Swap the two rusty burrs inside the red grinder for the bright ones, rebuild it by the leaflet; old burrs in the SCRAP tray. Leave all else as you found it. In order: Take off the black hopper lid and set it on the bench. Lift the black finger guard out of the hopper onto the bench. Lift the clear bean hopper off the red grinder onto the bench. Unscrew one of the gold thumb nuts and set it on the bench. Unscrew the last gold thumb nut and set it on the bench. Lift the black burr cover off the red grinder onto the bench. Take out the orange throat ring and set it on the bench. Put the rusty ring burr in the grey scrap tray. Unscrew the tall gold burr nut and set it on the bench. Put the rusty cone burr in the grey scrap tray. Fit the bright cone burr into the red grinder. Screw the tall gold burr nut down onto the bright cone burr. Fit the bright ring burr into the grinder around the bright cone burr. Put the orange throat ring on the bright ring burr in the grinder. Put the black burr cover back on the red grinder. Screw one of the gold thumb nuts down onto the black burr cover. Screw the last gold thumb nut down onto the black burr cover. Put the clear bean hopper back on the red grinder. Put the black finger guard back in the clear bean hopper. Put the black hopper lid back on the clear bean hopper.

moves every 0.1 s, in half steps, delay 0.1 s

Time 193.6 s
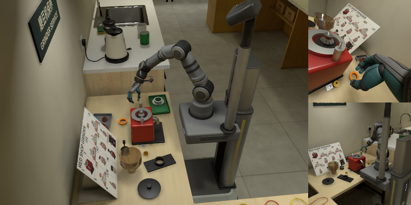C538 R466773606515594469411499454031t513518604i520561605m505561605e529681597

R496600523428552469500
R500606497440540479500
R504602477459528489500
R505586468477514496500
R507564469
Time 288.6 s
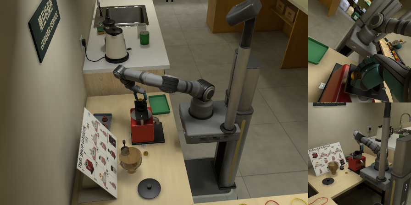C538 R475756587501600501593499462021t512522604i519555605m505554605e514700552

hold
hold
hold
R499498501500496503500t502511498i500494499m500496499
R499496501500486503500t499500500i500499500m500499500
R499490501500446503500t500499500i500501500m500501500
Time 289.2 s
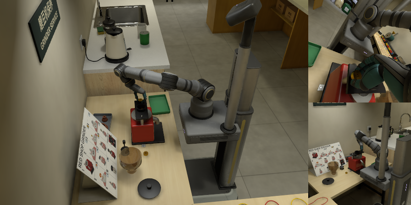C538 R475756587501600500590499457022t512521604i520555605m505555605e514700553

R499484501500402503500t500499500i499502500m500502500e529486467
R497478500500366500500t500498500i500502500m500502500e548474455
R499476499500352500500t500497500i500503500m500502500e567460449
R499482499500348500500t500496500i500504500m500505500e584452446
R500488500500348500500t500498500i500504500e599442454
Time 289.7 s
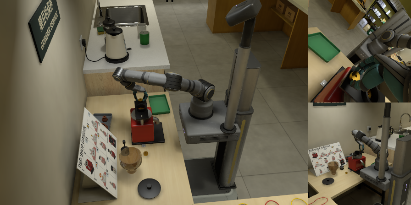C538 R475754587500600500596500529028t512518605i519559605m505558605e523695544

R499494501500348500500e614434470
R499496501501348499500i501501500
R499498501501348501500
R499498501501348501500e627416551
R500498500500348500500
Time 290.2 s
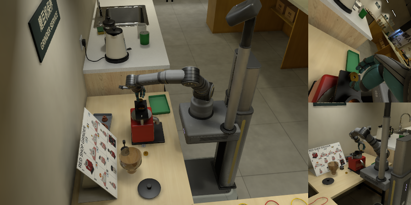C538 R475752587500600500520500598033t512516605i520562605m505562605e548680543

R499500499500350500500
R499504499500356500500
R499506499500362500500
R500506497500376500500
R499504499500394500500
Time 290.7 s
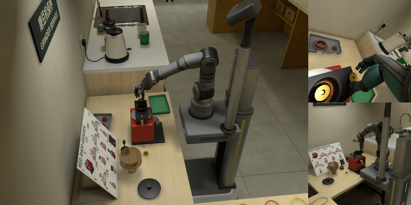C538 R475752587500600499425500567033t512516605i520562605m505562605e566669564

R499500501501408501500
R497500503501416501500
R498500504501416501500
R500500503501416499500
R500500503501416499500
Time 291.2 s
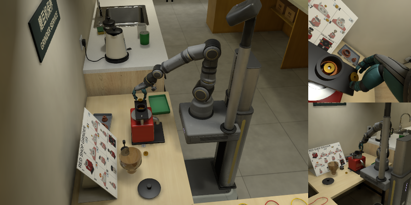C538 R475753587500600499400500508033t512516605i520562605m505562605e568667577

R499498501500406500500
R496498501499386501500
R496498501500368503500
R496498501500356503500
R499500501500352503500
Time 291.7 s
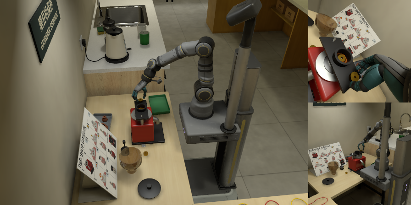C538 R475753587501600500423501437033t512516605i520562605m505562605e554668582

R500500500499348501500
R500500500499348499500
R500500500499348499500
R501502501499350499500
R501504501499350499500
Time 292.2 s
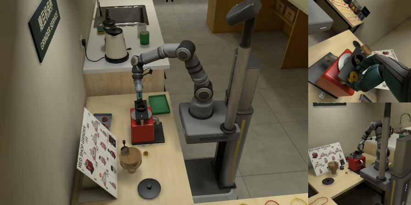C538 R475753587500600501519501402033t512516605i520562605m505562605e531677584

R501506501499354499500
R500510500500358500500
R500512500500368500500e472522493
R501516499501386499500e486514526
R500514500501406499500e495514562
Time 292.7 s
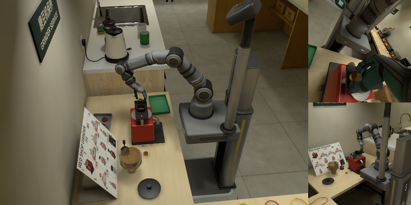C538 R475755587500600500593500464033t512516605i520562605m505562605e522683583

R499508501500436500500e499512564
Re501508543
hold
hold
hold
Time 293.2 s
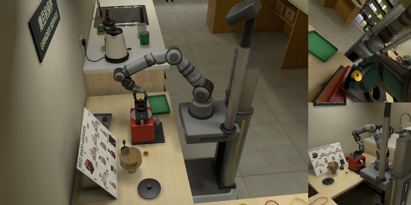C538 R475756587500600500600500500033t512516605i520562605m505562605e522685591

hold
Rt500505500i500496500m501496500
R499500501t500506500i500495500m501495500
Ri500495500m500495500
Rt500502500i500495500m500495500
Rt500499500i500495500m500495500
